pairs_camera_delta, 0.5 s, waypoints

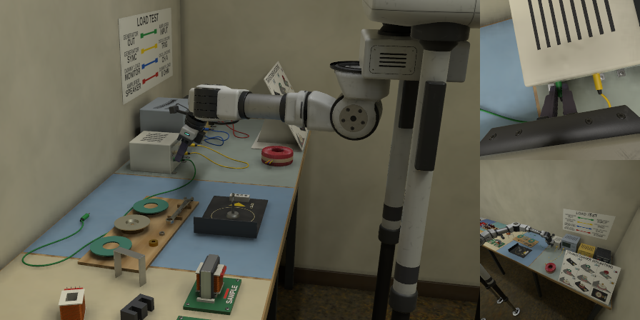R -199 -10 1836, -42 83 37, 18 -32 93, 10. Base. Camera 640, 1 -95 -33

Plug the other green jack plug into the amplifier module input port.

position x=-1 y=+0 z=+0 rotation rx=-0.4 ry=+0.2 rz=-0.4 grip=+18
